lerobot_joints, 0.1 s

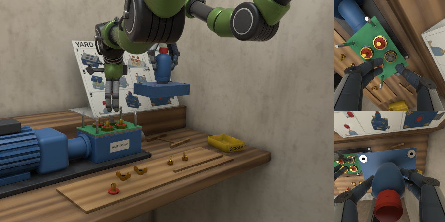R joints 7 37 73 43 -109 98, 671 -220 289, 0 0 -100, 0 -100 0, 49, tips 0 -36 145, 12 30 147, -12 29 147. L joints -20 34 57 16 -54 154, 688 -25 165, 0 0 -100, 76 -65 0, 26, tips 0 22 145, 12 -21 147, -12 -21 147. Torso joints 729. Base. Camera -200 574 375, 71 -67 -21, -68 -73 3
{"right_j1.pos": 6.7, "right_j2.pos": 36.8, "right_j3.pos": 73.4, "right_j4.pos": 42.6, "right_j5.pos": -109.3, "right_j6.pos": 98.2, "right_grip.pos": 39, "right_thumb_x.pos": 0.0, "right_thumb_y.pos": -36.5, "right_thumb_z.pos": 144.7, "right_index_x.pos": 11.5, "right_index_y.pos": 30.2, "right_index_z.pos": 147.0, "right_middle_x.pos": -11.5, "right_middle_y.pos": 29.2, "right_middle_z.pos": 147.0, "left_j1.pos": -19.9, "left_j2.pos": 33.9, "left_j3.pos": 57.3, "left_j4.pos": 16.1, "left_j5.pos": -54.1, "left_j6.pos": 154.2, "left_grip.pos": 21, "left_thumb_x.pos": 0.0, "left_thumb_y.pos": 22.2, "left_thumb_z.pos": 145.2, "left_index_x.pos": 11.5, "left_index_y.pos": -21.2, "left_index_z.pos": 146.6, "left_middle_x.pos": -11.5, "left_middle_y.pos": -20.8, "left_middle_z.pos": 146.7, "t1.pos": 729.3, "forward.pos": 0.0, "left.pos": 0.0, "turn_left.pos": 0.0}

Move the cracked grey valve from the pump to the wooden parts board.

{"right_j1.pos": 6.7, "right_j2.pos": 36.8, "right_j3.pos": 74.2, "right_j4.pos": 42.9, "right_j5.pos": -109.9, "right_j6.pos": 98.7, "right_grip.pos": 27, "right_thumb_x.pos": 0.0, "right_thumb_y.pos": -10.0, "right_thumb_z.pos": 137.8, "right_index_x.pos": 11.5, "right_index_y.pos": 8.1, "right_index_z.pos": 140.6, "right_middle_x.pos": -11.5, "right_middle_y.pos": 6.4, "right_middle_z.pos": 139.2, "left_j1.pos": -20.8, "left_j2.pos": 34.6, "left_j3.pos": 51.9, "left_j4.pos": 11.6, "left_j5.pos": -47.2, "left_j6.pos": 161.1, "left_grip.pos": 21, "left_thumb_x.pos": 0.0, "left_thumb_y.pos": 22.4, "left_thumb_z.pos": 145.2, "left_index_x.pos": 11.5, "left_index_y.pos": -21.3, "left_index_z.pos": 146.5, "left_middle_x.pos": -11.5, "left_middle_y.pos": -21.0, "left_middle_z.pos": 146.7, "t1.pos": 729.8, "forward.pos": 0.0, "left.pos": 0.0, "turn_left.pos": 0.0}
